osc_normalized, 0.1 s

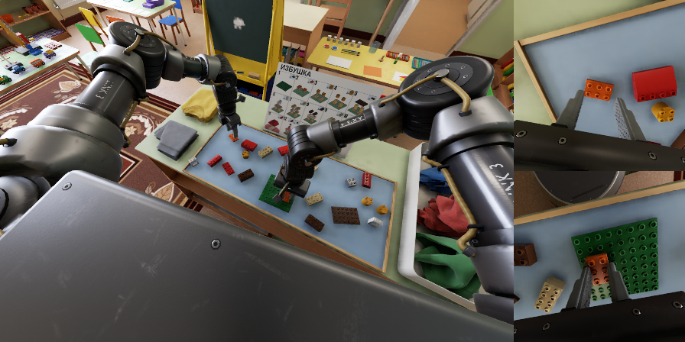R 399 -6 49, 0 -1 -100, 11 99 -1, 24. L 616 314 58, 0 -1 -100, -57 -82 1, 46. Base. Camera 128 22 666, 47 16 -87, 33 -95 0

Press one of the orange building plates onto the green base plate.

[0.003, 0.004, -0.016, 0.000, 0.001, -0.006, 1.00, 0.000, 0.000, 0.000, 0.000, 0.000, 0.000, 0.16, 0.000, 0.000, 0.000]
